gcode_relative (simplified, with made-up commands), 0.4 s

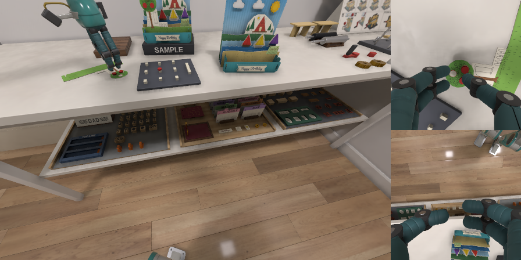R 436 -215 275, 0 0 -100, -48 88 0, 17, tips 0 -18 129, 12 16 131, -12 16 131. L 496 402 44, 0 0 -100, 42 91 0, 16, tips 0 17 146, 12 -16 147, -12 -16 146. Base. Head 18 50. Camera 181 24 219, 61 20 -77, 31 -95 0

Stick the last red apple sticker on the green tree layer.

T2 G91 G1 X19.0 Y-41.6 Z13.4 A-0.1 B0.0 C-21.9 S23.8
T2 M100 (thumb) 0.0 2.1 0.0
T2 M100 (index) 0.0 -1.9 0.0
T2 M100 (middle) 0.0 -1.9 0.0
